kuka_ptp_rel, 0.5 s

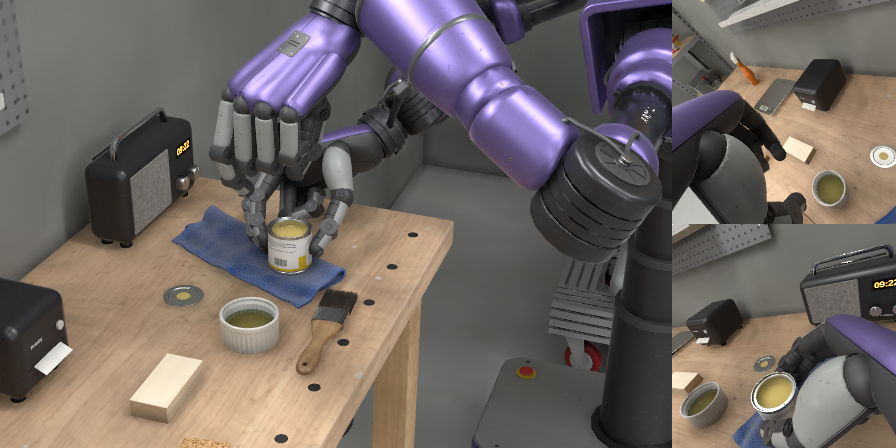R joints 73 -19 -89 78 18 -54 128, 587 577 64, -7 80 -59, 100 8 0, 63, tips 26 36 218, 41 124 219, 12 126 219, -18 75 98, -39 73 89. L joints -10 87 42 125 63 -112 82, 541 751 261, 3 0 -100, -48 -88 -1, 37, tips 27 -38 209, 26 -126 210, 11 -76 130, -17 -70 116, -37 -69 105. Torso joints 415. Camera -31 2022 940, 31 -82 -48, -94 -35 0

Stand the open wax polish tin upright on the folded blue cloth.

R: PTP_REL {A1 -0.76, A2 -0.05, A3 0.06, A4 -0.33, A5 -0.58, A6 0.21, A7 -0.32}
R: GRIP(47.7)
R: SET_thumb({thumb_x -0.4, thumb_y -10.1, thumb_z 4.1})
R: SET_index({index_x 0.8, index_y 5.3, index_z 1.7})
R: SET_middle({middle_x 0.4, middle_y 3.9, middle_z 2.0})
L: PTP_REL {A1 -0.02, A2 -0.13, A3 0.10, A4 -0.02, A5 -0.07, A6 -0.05, A7 -0.15}
L: GRIP(37.1)
